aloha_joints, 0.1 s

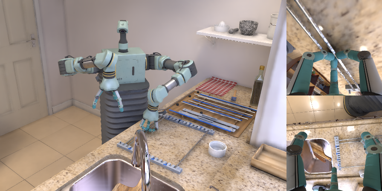R joints 109 29 -85 78 -127 135 88, 548 -177 491, 0 1 -100, -5 100 1, 142, tips 0 -82 147, 71 41 147, -71 41 147. L joints 102 19 -115 94 -91 77 84, 482 49 263, -13 -12 -98, 75 63 -18, 4, tips 0 14 133, 6 -5 133, -6 -4 133. Torso joints 370. Base. Camera 1805 -366 1128, -87 25 -42, 27 96 2
[1.779, 0.339, -2.007, 1.637, -1.588, 1.336, 1.473, 0.02, 0.000, 0.014, 0.133, 0.006, -0.005, 0.133, -0.006, -0.004, 0.133, 1.895, 0.507, -1.480, 1.366, -2.221, 2.365, 1.543, 1.00, 0.000, -0.082, 0.147, 0.071, 0.041, 0.147, -0.071, 0.041, 0.147, 0.370, 0.000, 0.000, 0.000]

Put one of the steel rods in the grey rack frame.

[1.774, 0.350, -2.005, 1.647, -1.595, 1.321, 1.488, 0.00, 0.000, 0.009, 0.130, -0.001, 0.000, 0.127, 0.001, 0.000, 0.127, 1.895, 0.507, -1.480, 1.366, -2.221, 2.365, 1.542, 1.00, 0.000, -0.082, 0.147, 0.071, 0.041, 0.147, -0.071, 0.041, 0.147, 0.370, 0.000, 0.000, 0.000]
